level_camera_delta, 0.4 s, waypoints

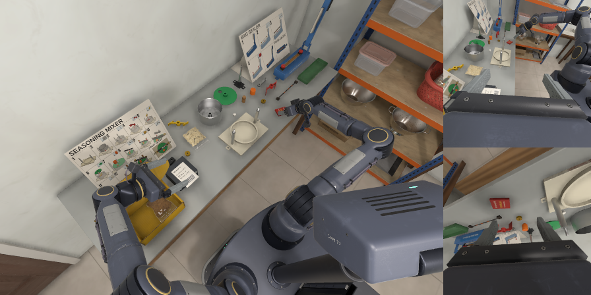R 384 1008 804, -25 83 50, -90 0 -44, 81. L -135 755 329, 69 42 59, 69 -14 -71, 110. Base. Camera 1151, 3 87 49, 100 -4 0

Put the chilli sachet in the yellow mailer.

R538557553501506500500 L500500500 B500500500
